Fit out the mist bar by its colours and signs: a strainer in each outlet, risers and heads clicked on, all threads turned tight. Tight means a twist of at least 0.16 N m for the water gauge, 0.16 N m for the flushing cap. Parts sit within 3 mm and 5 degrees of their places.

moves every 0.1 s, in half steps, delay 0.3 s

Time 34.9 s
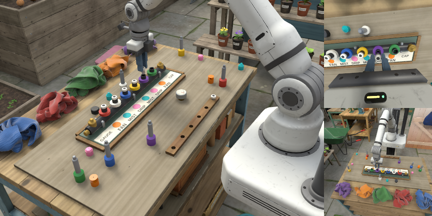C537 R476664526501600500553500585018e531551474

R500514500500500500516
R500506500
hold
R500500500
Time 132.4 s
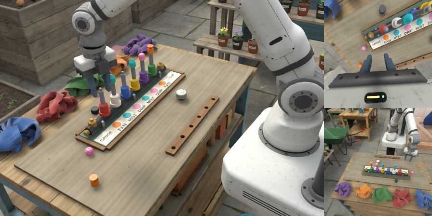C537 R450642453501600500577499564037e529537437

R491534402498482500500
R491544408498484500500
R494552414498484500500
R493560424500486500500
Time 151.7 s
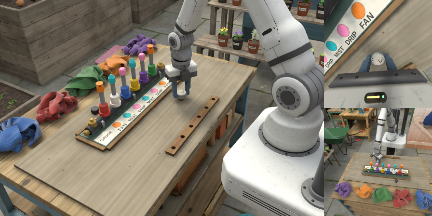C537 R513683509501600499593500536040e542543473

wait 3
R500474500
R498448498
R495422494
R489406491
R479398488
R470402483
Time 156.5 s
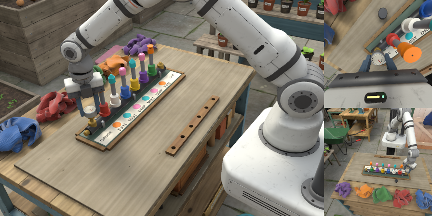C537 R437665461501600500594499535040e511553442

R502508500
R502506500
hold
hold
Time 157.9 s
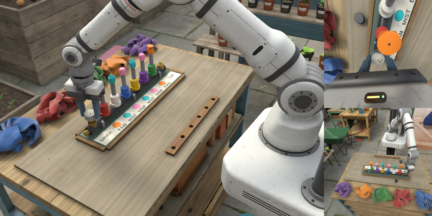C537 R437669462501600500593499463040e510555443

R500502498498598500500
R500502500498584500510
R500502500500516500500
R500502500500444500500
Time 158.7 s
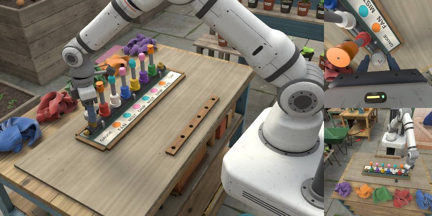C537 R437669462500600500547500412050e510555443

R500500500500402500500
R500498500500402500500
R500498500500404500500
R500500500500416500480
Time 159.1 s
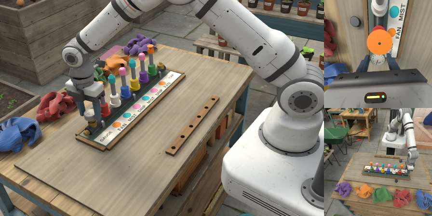C537 R437669462501600500594499466050e510555443

R502500500500484500500
R502500500500556500500
R500498500500592500500
R500500500498598500500
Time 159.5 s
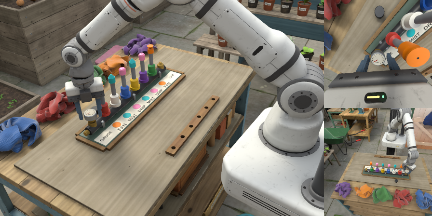C537 R437669462501600500596499527050e510555443

R500500500498598500500
R500500500500598500500
R500500500500598500500
R500498500498598498500
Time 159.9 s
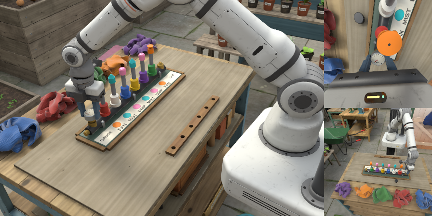C537 R437669462500600500593500462040e510555443

R500498500498598498500
R500498500498584500510
R500498500498516500500
R500498500498444498500
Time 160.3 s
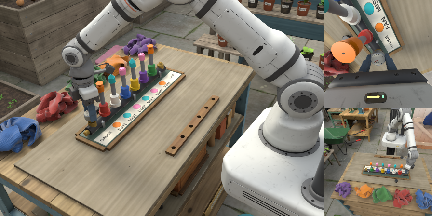C537 R437669462500600500544500410040e510555443

R502498500500408500500
R502500500500402500500
R500500498500402500500
R500500500500402500500
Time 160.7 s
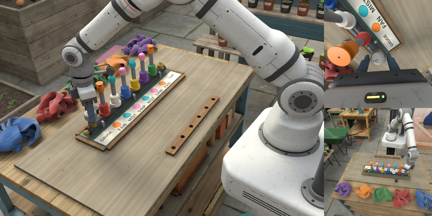C537 R437669462501600500547499412050e510555443

R500500500500402500500
R500500500500404500500
R500500500500404500500
R500500500500416500480
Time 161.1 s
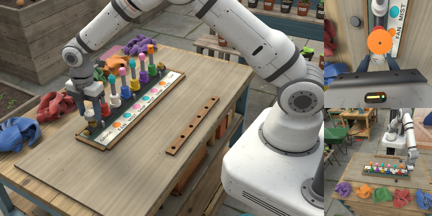C537 R437669462501600500594499466050e510555443

R502500500500484500500
R502500500500556500500
R500498500500590500500
R500498500498598500500
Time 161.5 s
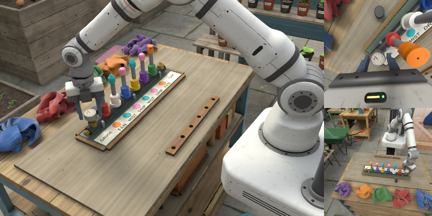C537 R437669462501600500596499527050e510555443

R500498500498598500500
R500498500500598500500
R500498500500598500500
R500498500500598500500
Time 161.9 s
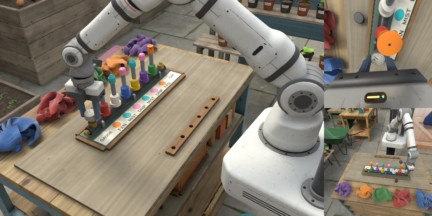C537 R437669461500600499593499462040e510555443

R500498500500598498500
R500498500498584498510
R500498500498516500500
R500498500500444500500
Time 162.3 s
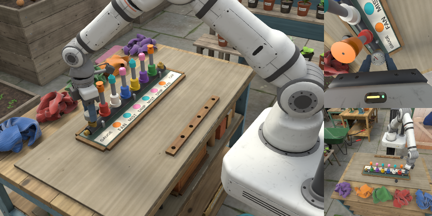C537 R437669462500600500544500410040e510555443

R502498500500408500500
R502500498500402500500
R500500500500402500500
R500500500500402500500
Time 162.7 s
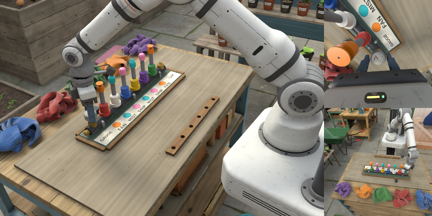C537 R437669462500600500547500412050e510555443

R502500500500404500500
R502500500500404500500
R500500500500402500500
R500500500500416500480
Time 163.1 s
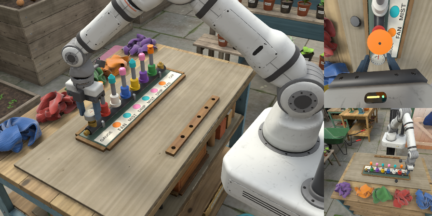C537 R437669462500600500594500466050e510555443

R500500500500484500500
R500498500500556500500
R500498500500590498500
R500500500500598498500
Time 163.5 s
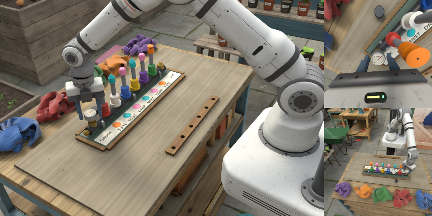C537 R437669461500600499596500527050e510555443

R500500500500598500500
R500500500500598498500
R500498500498598498500
R502498500498598498500
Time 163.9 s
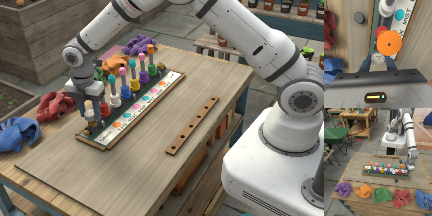C537 R437669462500600500596500471041e510555443

R502498500498598498500
R502498500498590498500
R502498500498556498500
R502498500498520500500
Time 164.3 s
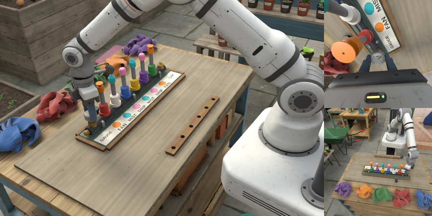C537 R437669462500600500544500410041e510555443

R502498500498504500500
hold
hold
R502498500498460500510
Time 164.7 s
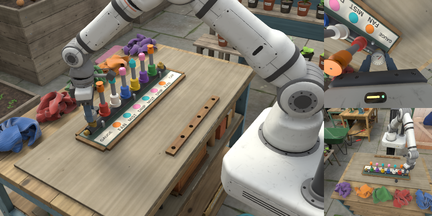C537 R437669462500600500511500401041e510555443

R502498500498418500500
R502498500498402500500
R500498500500402500500
R500500500500402500500
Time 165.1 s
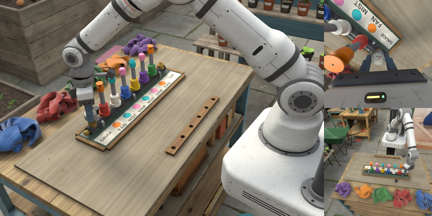C537 R437669462500600500530500405041e510555443

R500500498500402500500
R500500500500402500500
R500500500500402500500
R500500500500404500500
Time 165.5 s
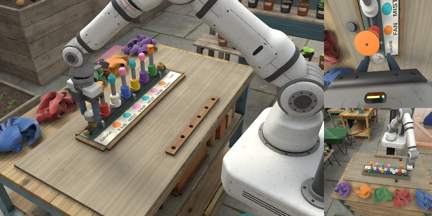C537 R437669462500600500586500450051e510555443

R500500500500416500479
R500498500500484500500
R500500500500556500500
R500500500500592500500
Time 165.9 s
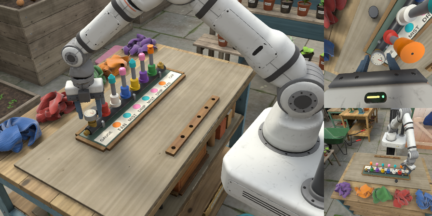C537 R437669462501600499598500519051e510555443

R500500500500598500500
R500500500500598500500
R500500500500598500500
R500500500500598500500
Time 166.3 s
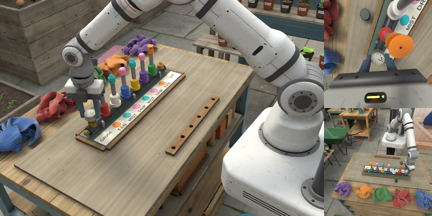C537 R437669462500600500598499480040e510555443

R500500500498596498500
R500500500498596498500
R500500500498584500510
R500500500498518500500
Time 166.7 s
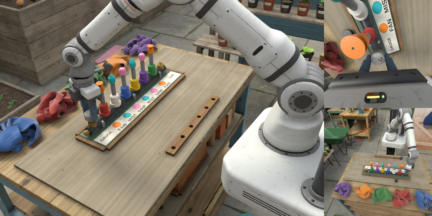C537 R437669462500600500559500419040e510555443

R502498500498444498500
R502500500500408500500
R500500500500402500500
R500498498500404500500
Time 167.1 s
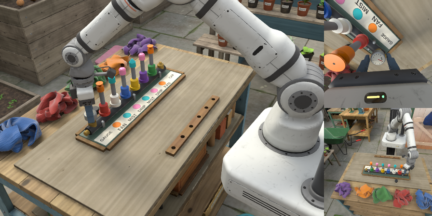C537 R437669462500600500531500405050e510555443

R500500498500404500500
R500500500500402502500
R500500500500402502500
R500498500500402500500
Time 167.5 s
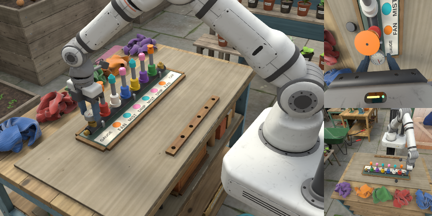C537 R437669461501600499586499449050e510555443

R502498500500416500480
R500500500500484500500
R500500500500556500500
R500500500500590498500
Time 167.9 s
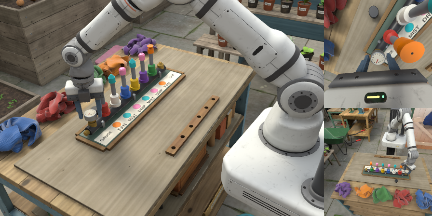C537 R437669461500600499598500519050e510555443

R500500500500598498500
R502500500500598500500
R502500500500598498500
R502500500500598498500
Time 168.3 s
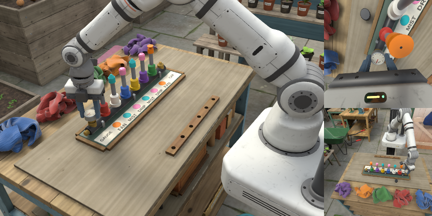C537 R437669461500600500598500480040e510555443

R500500500498598498500
R502500500498598498500
R502500500498584498510
R502500500498516500500
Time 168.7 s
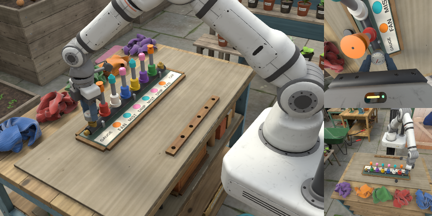C537 R437669462500600500559500420040e510555443

R502498500498444500500
R500498500500410500500
R498500500500402500500
R500500500500402500500
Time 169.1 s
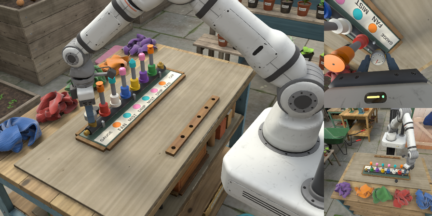C537 R437669462500600500531500405050e510555443

R500500500500402500500
R500498500500402500500
R500500500500402500500
R500500500500404500500
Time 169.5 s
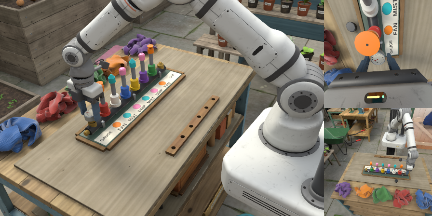C537 R437669462500600500586500450050e510555443

R502500500500416500480
R500498500500484500500
R500498500500556500500
R500500500500592500500
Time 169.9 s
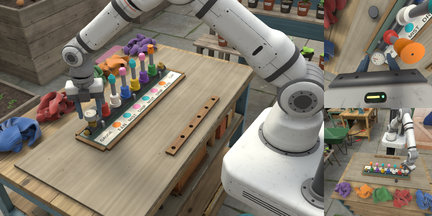C537 R437669462501600499598499519050e510555443

R500500500500598500500
R500500500500598500500
R500500500500598500500
R500500500500598498500
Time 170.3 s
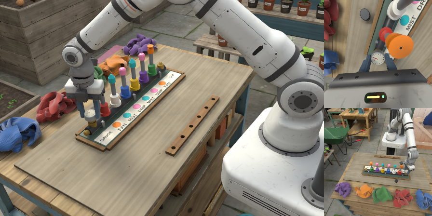C537 R437669462500600499599499489040e510555443

R500500500500598498500
R500500500500596498500
R500498500498584500510
R500498500498516500500
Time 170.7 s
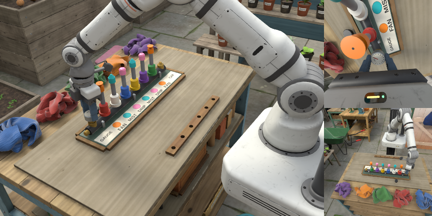C537 R437669462500600500559500419040e510555443

R500498500500444498500
R500498500500410500500
R500500498500402500500
R502500500500402500500
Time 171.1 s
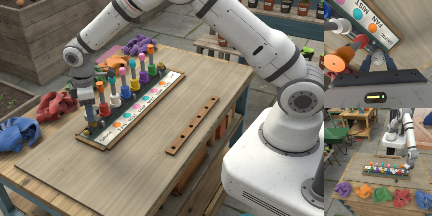C537 R437669462500600500531500405045e510555443

R502500500500402500500
R500500500500402500500
R500500500500404500500
R500500500500404500500
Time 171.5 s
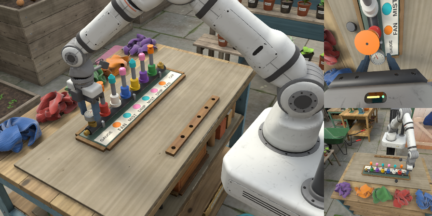C537 R437669462500600500586500450050e510555443

R500500500500416500480
R500500500500484500500
R500500500500556500500
R500500500500590500500
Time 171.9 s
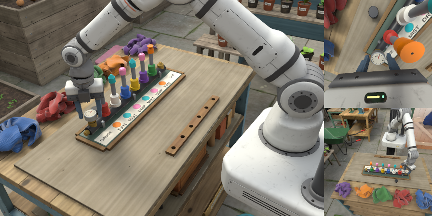C537 R437669462501600500598500519050e510555443

R500498500500598500500
R500498500500598500500
R500498500498598500500
R500498500498598500500
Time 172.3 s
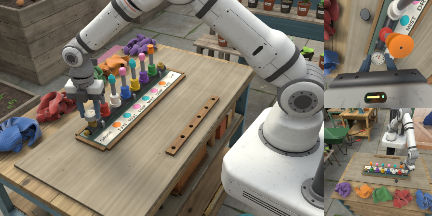C537 R437669462500600500598499480040e510555443

R500498500500598500500
R500498500498598498500
R500498500498590500500
R500498500498556500500
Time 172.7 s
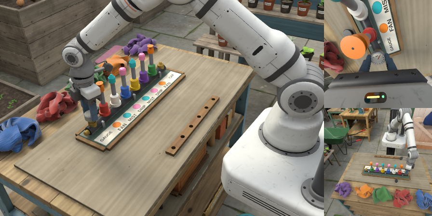C537 R437669462500600500559500419040e510555443

hold
R502498500498504500500
hold
hold
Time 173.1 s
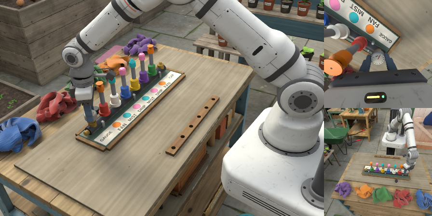C537 R437669462500600500511500401040e510555443

R502498500498458500510
R502498500498418500500
R502498500500404500500
R502498500500404500500
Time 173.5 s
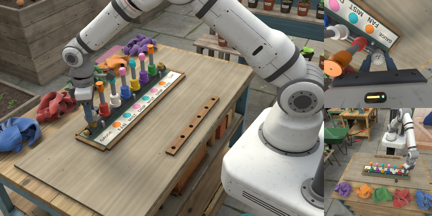C537 R437669462500600500514500401040e510555443

R500500498500402500500
R500500498500402500500
R500500500500402500500
R500500500500402500500
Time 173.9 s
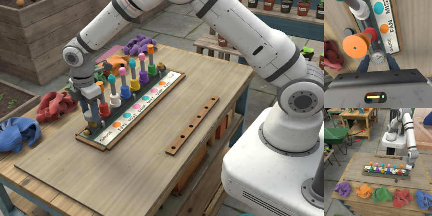C537 R437669462500600500575500434050e510555443

R500500500500402500500
R500500500500416500480
R500498500500484500500
R500500500500558500500
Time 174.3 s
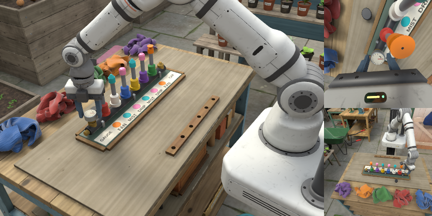C537 R437669462500600500600500502050e510555443

R500500500500592500500
R502500500500598498500
R502500500498598498500
R502500500498596500500
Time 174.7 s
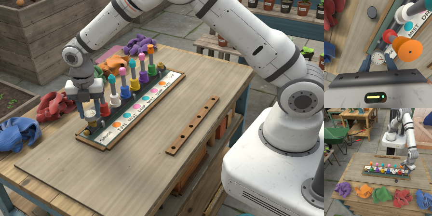C537 R437669462500600500600500498041e510555443

R502500500500596498500
R502500500500598498500
R502500500498598498500
R502500500498584498510
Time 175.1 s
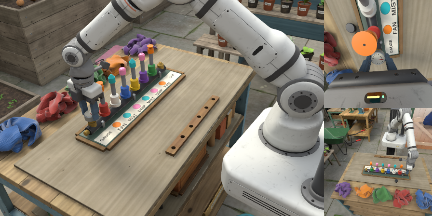C537 R437669462500600500573500432040e510555443

R502500500498516500500
R502498500498444500500
R500498500500410498500
R500500500500402500500
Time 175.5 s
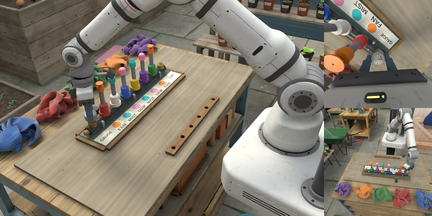C537 R437669462500600500520500402040e510555443

R500500498500402500500
R500498500500402500500
R500500500500402500500
R500500500500404500500
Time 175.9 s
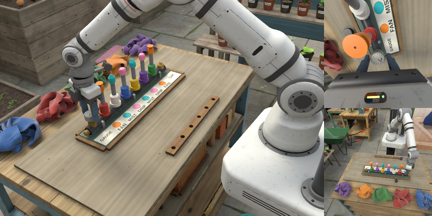C537 R437669462501600500569499428050e510555443

R500500500500404500500
R500498500500416500480
R500500500500482500500
R500500500500556500500
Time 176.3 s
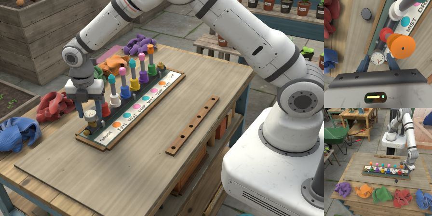C537 R437669462501600500600499502050e510555443

R500500500500592500500
R502500500500598500500
R502500500500598500500
R502500500500598500500
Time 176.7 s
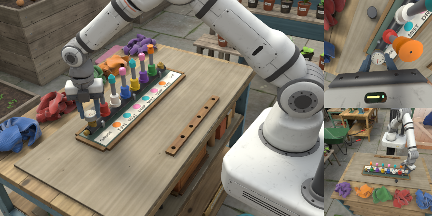C537 R437669462501600500600499498040e510555443

R502498500498598500500
R502498500498598500500
R502498500500598500500
R502498500500584500510
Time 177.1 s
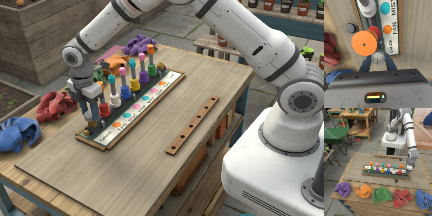C537 R437669462500600500573500432040e510555443

R502498500498516500500
R502498500500444500500
R500498500500408500500
R500500498500402500500
